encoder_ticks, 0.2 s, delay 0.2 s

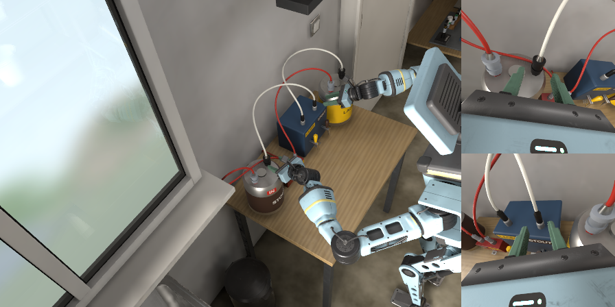R joints 99 41 -82 96 33 -45 56, 694 -165 1043, 84 27 -47, 30 -95 1, 38. L joints 96 56 -75 98 41 -39 48, 688 287 1073, 88 -22 -43, -23 -97 3, 53. Torso joints 455. Base. Camera 13 1133 2525, 47 -42 -78, -79 -59 -16
3172,2518,1112,3135,2429,1538,2687,38,3135,2681,1200,3163,2519,1602,2590,53,455,0,0,2048

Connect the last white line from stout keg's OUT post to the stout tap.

3197,2565,1103,3213,2437,1508,2710,38,3139,2728,1213,3234,2528,1573,2601,53,453,0,0,2048
